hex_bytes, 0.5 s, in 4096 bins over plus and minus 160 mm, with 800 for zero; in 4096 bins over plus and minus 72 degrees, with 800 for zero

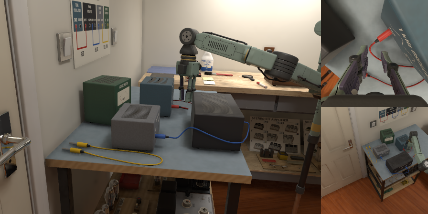R 118 306 1088, -1 100 -9, -72 5 69, 28. Base. Camera 386, 1 31 95, 100 -4 0

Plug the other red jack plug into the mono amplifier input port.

5096D87D880F7D03E5C41800800800
